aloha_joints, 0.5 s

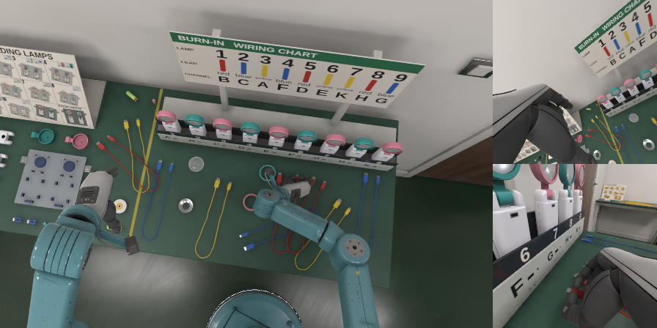R joints 74 15 -80 71 21 -109 166, 629 -208 32, 57 -14 -81, -23 -97 0, 2, tips 18 34 106, 18 57 108, 7 44 67. L joints 155 28 -96 54 101 -101 26, 518 249 585, 0 0 -100, -100 0 0, 72, tips 15 12 123, 16 -106 124, 6 -44 75. Torso joints 251. Base. Camera 367 9 1357, 24 -3 -97, -12 -99 1
[2.707, 0.493, -1.675, 0.941, 1.769, -1.771, 0.453, 0.75, 0.015, 0.012, 0.123, 0.016, -0.106, 0.124, 0.006, -0.044, 0.075, 1.284, 0.256, -1.397, 1.244, 0.367, -1.904, 2.893, 0.02, 0.018, 0.034, 0.106, 0.018, 0.057, 0.108, 0.007, 0.044, 0.067, 0.251, 0.000, 0.000, 0.000]

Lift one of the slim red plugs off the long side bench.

[2.705, 0.496, -1.676, 0.946, 1.769, -1.768, 0.456, 0.75, 0.015, 0.012, 0.123, 0.016, -0.106, 0.124, 0.006, -0.043, 0.075, 1.305, 0.310, -1.436, 1.414, 0.361, -1.917, 2.911, 0.00, 0.018, 0.036, 0.106, 0.019, 0.053, 0.106, 0.007, 0.044, 0.067, 0.252, 0.000, 0.000, 0.000]
